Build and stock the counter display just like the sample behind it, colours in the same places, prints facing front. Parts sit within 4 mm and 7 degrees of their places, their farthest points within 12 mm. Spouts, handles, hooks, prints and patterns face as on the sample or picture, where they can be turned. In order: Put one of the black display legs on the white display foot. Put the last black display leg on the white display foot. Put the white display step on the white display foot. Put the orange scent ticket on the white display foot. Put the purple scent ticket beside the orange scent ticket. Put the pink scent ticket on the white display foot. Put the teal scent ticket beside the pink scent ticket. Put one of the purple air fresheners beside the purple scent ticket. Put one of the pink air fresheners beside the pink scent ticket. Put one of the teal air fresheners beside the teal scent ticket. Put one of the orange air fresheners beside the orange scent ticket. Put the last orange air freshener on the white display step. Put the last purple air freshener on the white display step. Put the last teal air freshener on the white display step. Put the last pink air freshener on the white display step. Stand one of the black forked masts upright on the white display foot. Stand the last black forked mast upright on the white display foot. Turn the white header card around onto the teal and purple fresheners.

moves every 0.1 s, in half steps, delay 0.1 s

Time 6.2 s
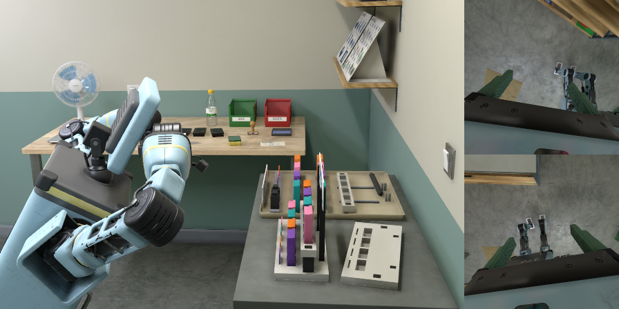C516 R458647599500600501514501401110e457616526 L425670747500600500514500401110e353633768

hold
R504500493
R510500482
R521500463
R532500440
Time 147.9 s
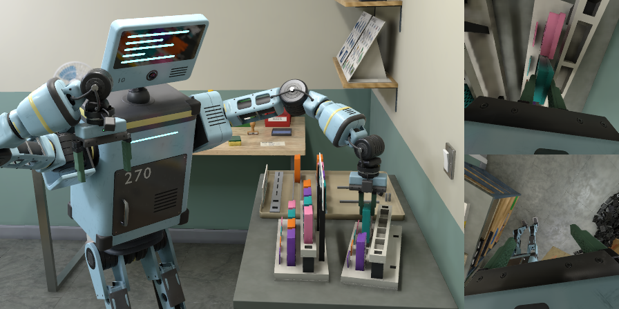C516 R421610578500600500423500436110e353590578 L602680674501600501596499471023e551595723

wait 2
L498502499
L497504500
L496508499
L498510499
L498512499
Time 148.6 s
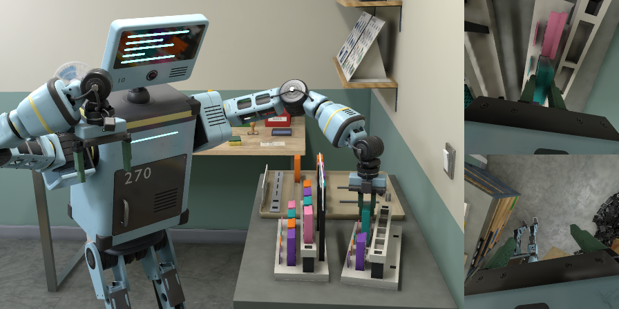C516 R421610578500600500423500436110e353590578 L602681674501600501596499471023e551595723

L500510500
L500510500
L500510500
L500510500
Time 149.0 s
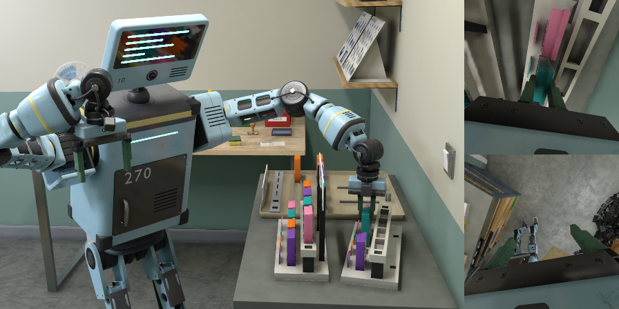C516 R421610578500600500423500436110e353590578 L602684674501600501596499471023e551596722

L500510500
L500512500
L500512500
L500510500
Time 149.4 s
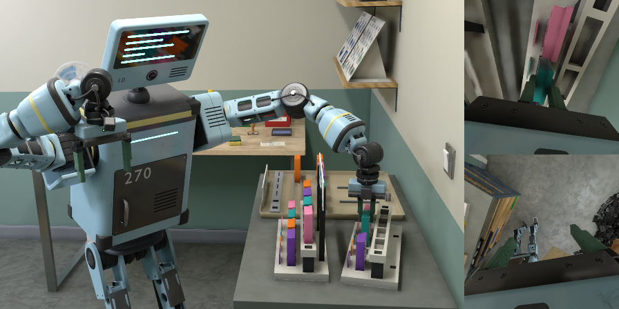C516 R421610578500600500423500436110e353590578 L602686674501600501596499471023e551597722

L500508500
L500506500
hold
hold
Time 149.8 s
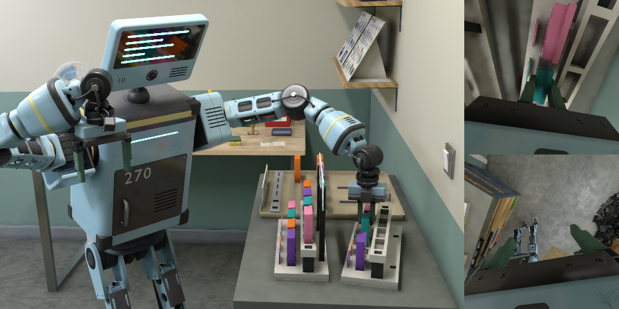C516 R421610578500600500423500436110e353590578 L602688674501600501596499471023e551598722

L500502500500500500510
L500502500500500500508
hold
hold
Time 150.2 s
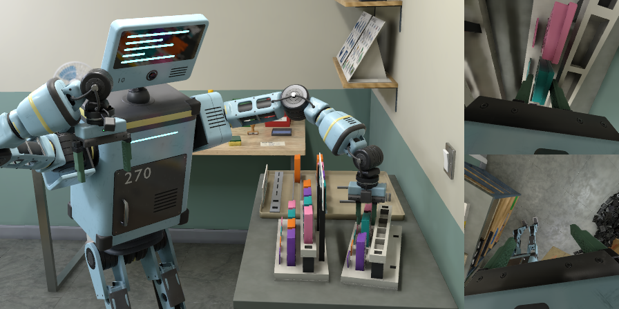C516 R421610578500600500423500436110e353590578 L602688674501600501596499471031e551599721

L500492500
L500482500
L499466502
L499448504
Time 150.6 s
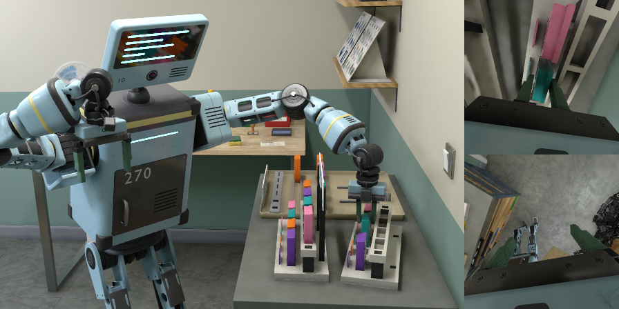C516 R421610578500600500423500436110e353590578 L602687674501600501596499471031e551598722

L497444516502500501500
L494452532
L491466555500498500507
L487482578500498500500
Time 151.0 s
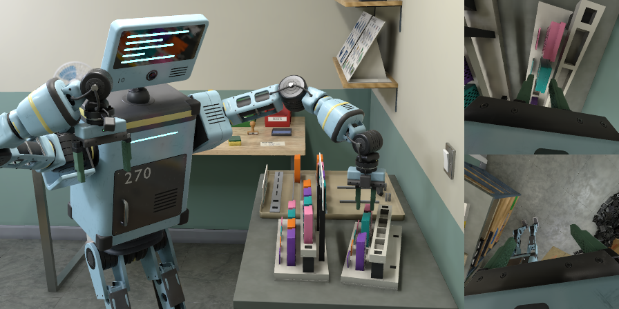C516 R421610578500600500423500436110e353590578 L601676678501600501596500471031e550591727

L481496594502496501500
L479502603
L478502607500498500500
L479502608500496500500e478514613
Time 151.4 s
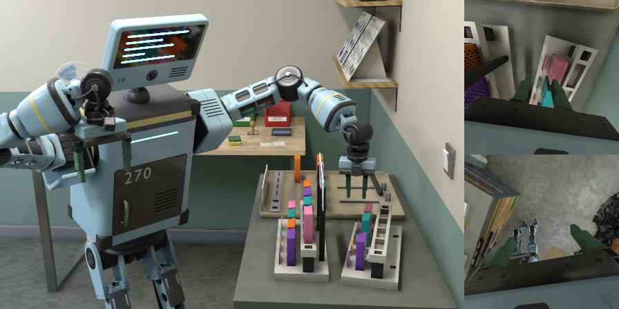C516 R421610578500600500423500436110e353590578 L597674697501600501596500473038e548586747

L479502605
L480502598502498501500e469514589
L481502594502496501500e464490564
L483502595e461476553
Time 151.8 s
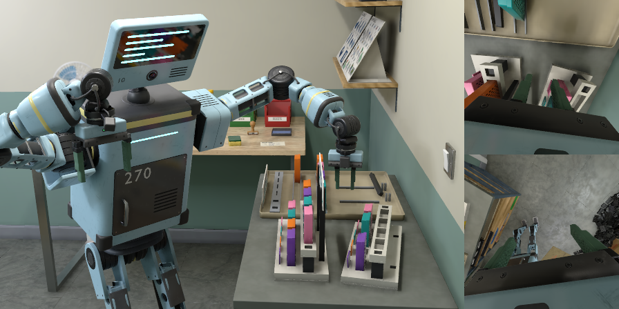C516 R421610578500600500423500436110e353590578 L592674720501600501597500475038e542590770

L480502598502496501500e457472548
L481498604
L478504610502496501500
L479502608
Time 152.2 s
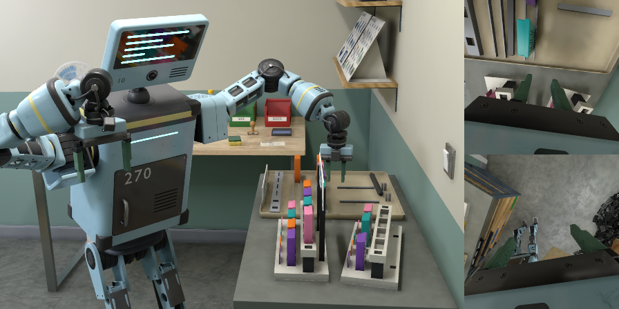C516 R421610578500600500423500436110e353591578 L587675741500600501597500477038e532584781

L479504608503496500500
L477504608503496500500
L477502608502496501500
L478502607500496500500
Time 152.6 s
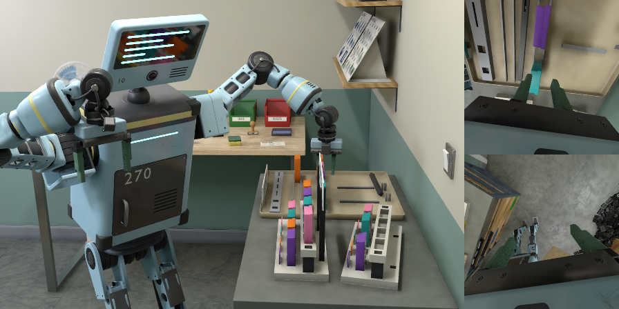C516 R421610578500600500423500436110e353591578 L583675764501600502598500480038e522578788

L479504605500496500500
L479504605
L478502607502496501500
L478502607
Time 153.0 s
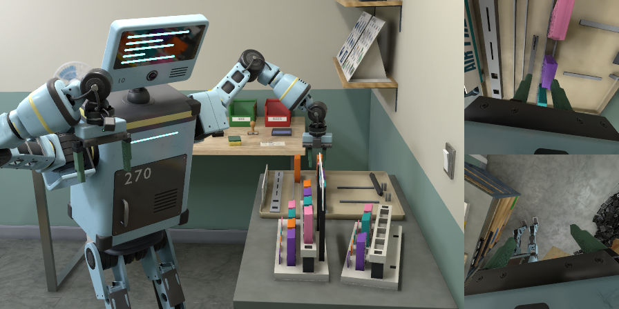C516 R421610578500600500423500436110e353591578 L577676788500600501598500482038e514577794

L478502607500496500500
L479504605
L479504605502498501500
L479502605502496501500
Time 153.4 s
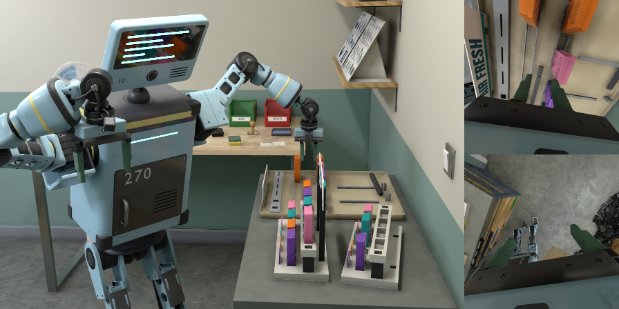C516 R421610578500600500423500436110e353591578 L572676811500600501599500485038e508580800

L481502604
L481504597501498498500
L484504584501498498500
L488502561
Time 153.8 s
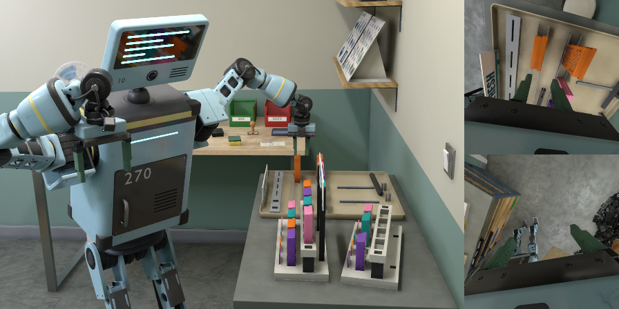C516 R421610578500600500423500436110e353591578 L568677834500600502599500487038e505587805

L492500535502498501500
L497500516
hold
L500500500
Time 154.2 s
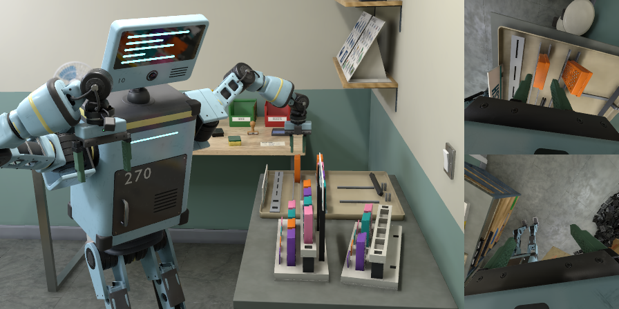C516 R421610578500600500423500436110e353591578 L566677843500600502599501488038e505591806

hold
hold
L499510502
L497524500
L498540499
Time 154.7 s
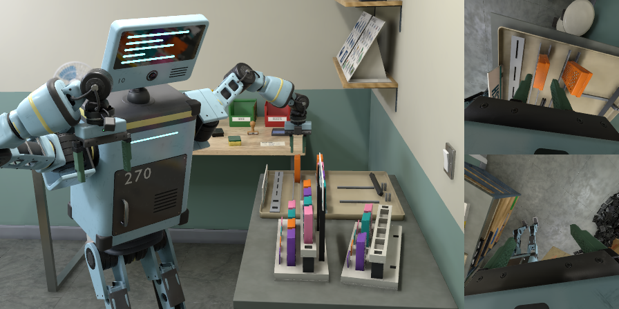C516 R421610578500600500423500436110e353591578 L566678843499600502599501488038e505591806

L500548500
L500540500
L500526500
L500512500
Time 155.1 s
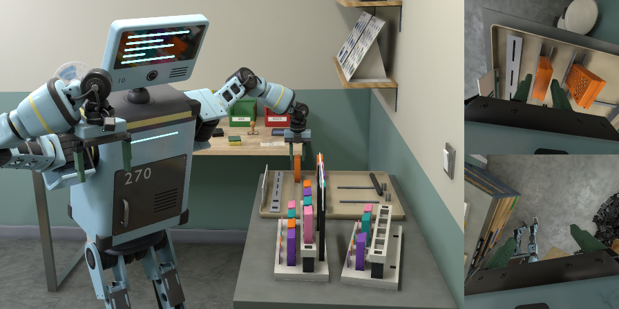C516 R421610578500600500423500436110e353591578 L565686843499600502599501488038e507595807

hold
hold
L500500500498500499462
hold
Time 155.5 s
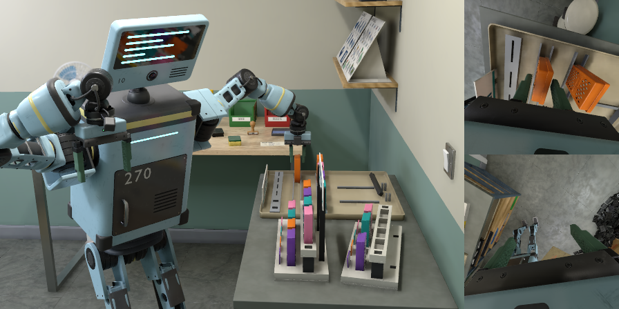C516 R421610578500600500423500436110e353591578 L565688843499600502599501488038e508596807

L500500500500500500500
hold
hold
hold
L500488500
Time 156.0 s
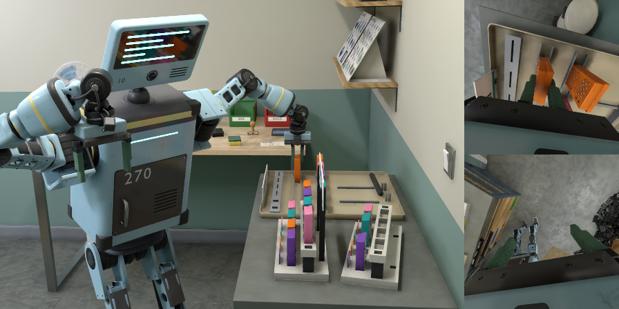C516 R421610578500600500423500436110e353591578 L566688843500600502599500488023e507596807

L498472499
L498456496
L502446488
L504448467
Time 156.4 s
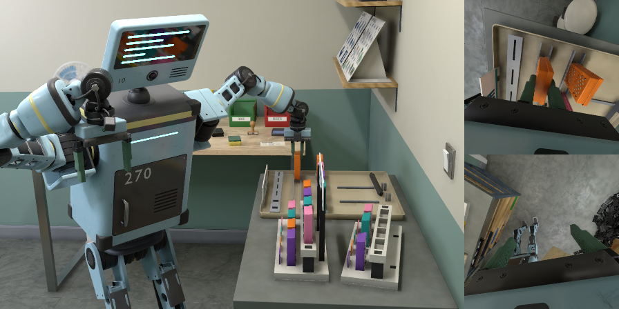C516 R422610578500600500423500436110e353591578 L565683843500600502599500488023e506593807

L508456444500502500500
L512460421
L515458405499502502500
L517458399499504502500
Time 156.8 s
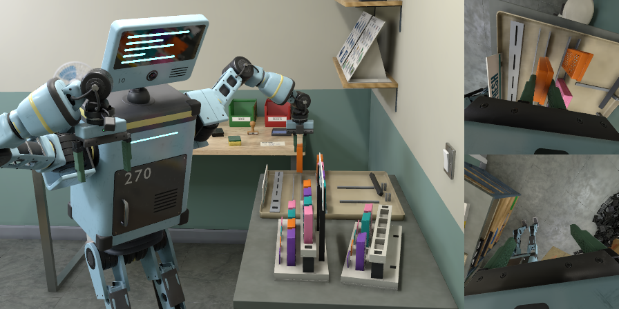C516 R421610578500600500423500436110e353591578 L567673831500600502599500487023e504583803

L515458398
L514460399498502499500
L514460399498502499500
L515462398
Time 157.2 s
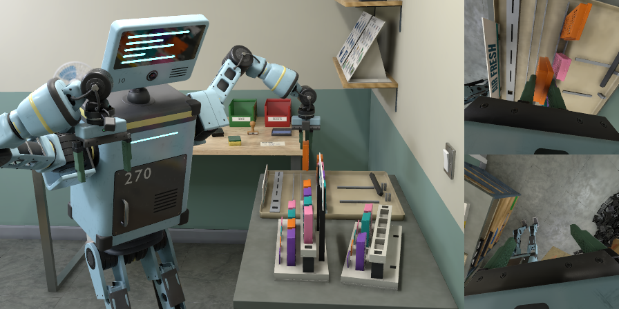C516 R422610578500600500423500436110e353591578 L571664809500600502599500485023e503572797

L517466396499504502500
L516476394
L518484392500502500500
L518490392500504500500
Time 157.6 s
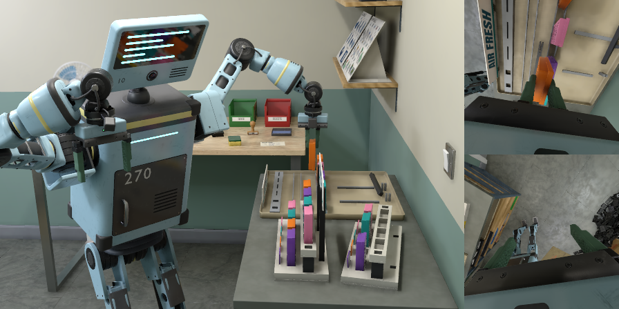C516 R421610578500600500423500436110e353591578 L575657786500600502599501483023e506566790

L516494391
L516496391498502499500
L518496392498504499500
L518496392
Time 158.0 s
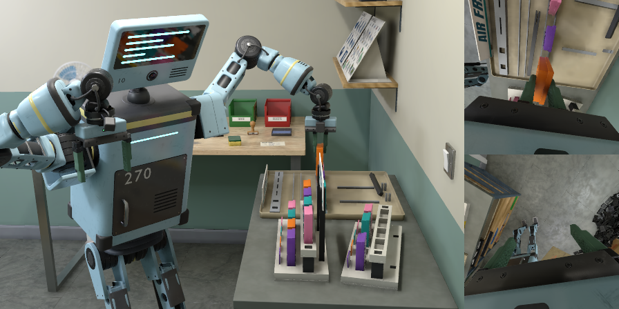C516 R421610578500600500423500436110e353591578 L578655765500600502598501481023e514563782

L516496391
L516496391498504499500
L516496391
L518494392500504500500
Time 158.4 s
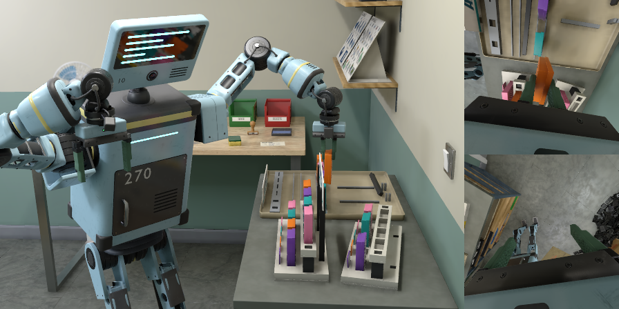C516 R421610578500600500423500436110e353591578 L582654738500600502598500479023e523564772

L518494392e539502428
L516496391497502500500
L516496391498504499500e538518436
L518496392e537524434
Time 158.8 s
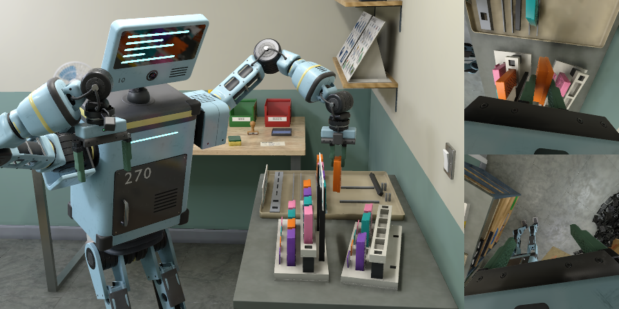C516 R422610578500600500423500436110e353590578 L586654714500600502597500477023e532565757

L517494389498504499500e537530434
L517494389e535536433
L516494391498504499500e532538428
L516498391e529544422
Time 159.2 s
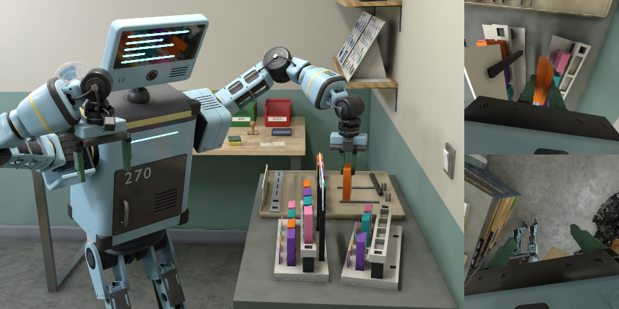C516 R421610578500600500423500436110e353590578 L591652690501600502597500474023e540571742

L516494391498504499500e526550423
L514498397e520552423
Re499498502 L513504407497502500500e510546417
L510520430e504540430
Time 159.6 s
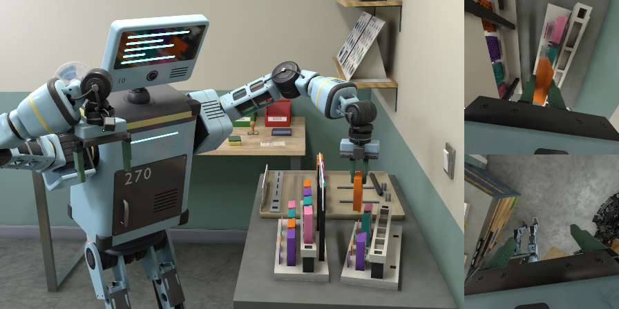C516 R421610578500600500423500436110e353591578 L594652669501600502596500472023e546582725

L507534451498502499500
L504570477
L501586490
L501588496
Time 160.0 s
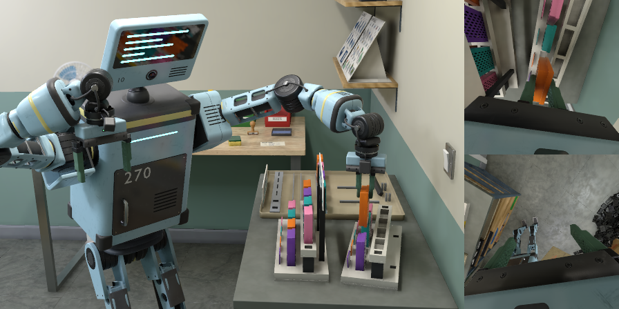C516 R421610578500600500423500436110e353590578 L596659656500600501596500471023e547591712

L500584500
L499562502
L500538500
L500516500
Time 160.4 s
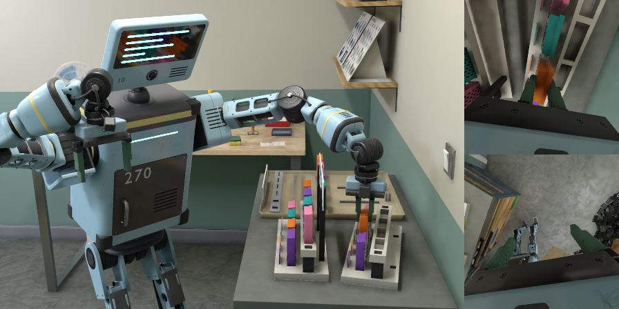C516 R422610578500600500423500436110e353590578 L596678655501600501596500471023e549598710

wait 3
R500500500
L500500500
hold
hold
L500502500
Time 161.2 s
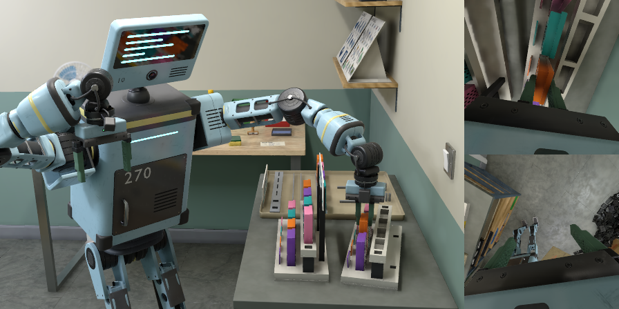C516 R421610578500600500423500436110e353590578 L596680655501600501596500471023e549599710

L502506501
L502508501
L500510500
L500510500
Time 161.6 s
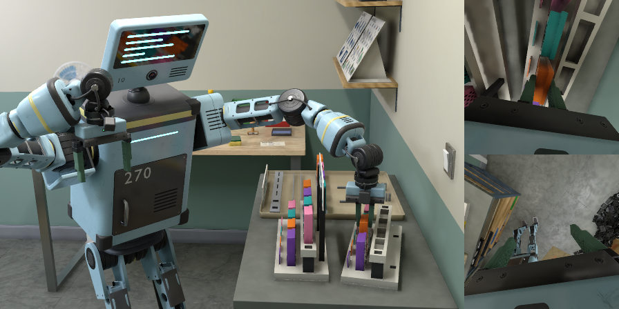C516 R421610578500600500423500436110e353590578 L596682655501600501596500471023e549600710

L500510500
L500510500
L500510500
L500510500
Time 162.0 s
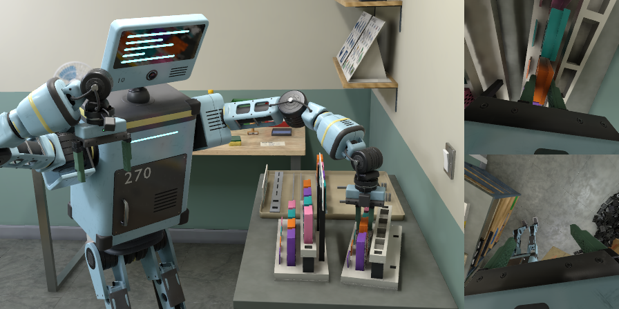C516 R421610578500600500423500436110e353590578 L596684655501600501596500471023e549601709

L500510500
L500510500
L500510500
L500510500
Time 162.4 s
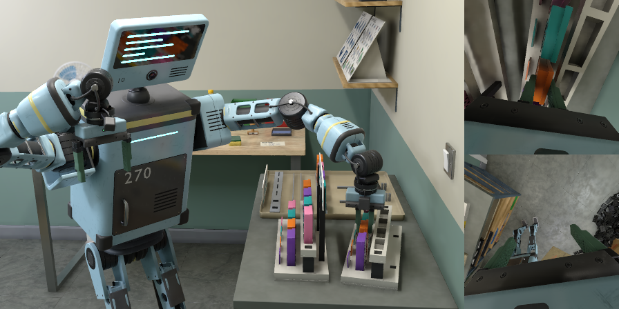C516 R421610578500600500423500436110e353590578 L596687655501600501596500471023e549603709

L500510500
L500508500
hold
hold
L500502500500500500510
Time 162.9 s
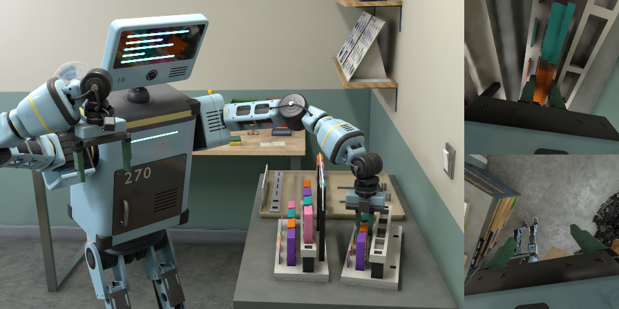C516 R421610578500600500423500436110e353590578 L596688655501600501596500471023e549604708

L500502500500500500508
hold
hold
L500492500
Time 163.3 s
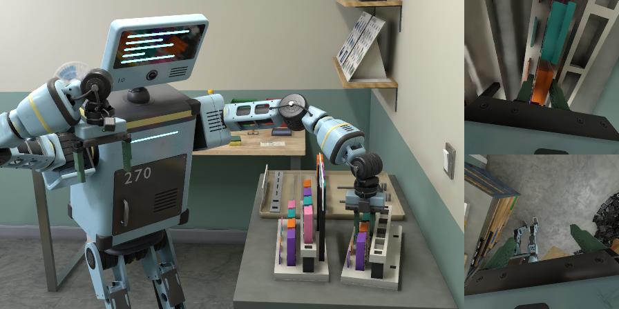C516 R422610578500600500423500436110e353590578 L596689655501600501596499471031e549604708

L500482500
L500466503
L500448506
L500442516
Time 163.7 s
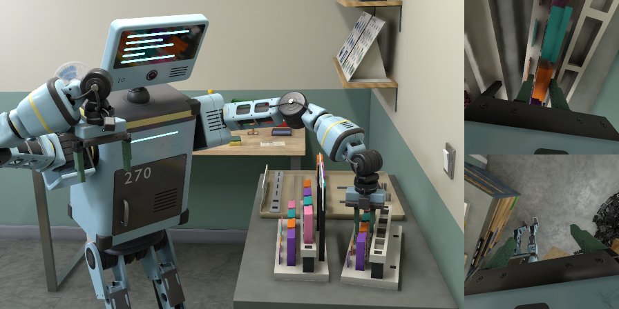C516 R421610578500600500423500436110e353590578 L596685655501600501596499471031e549601709

L497450531
L498466556500498500507
L498484580500496500500e510476584
L498496598
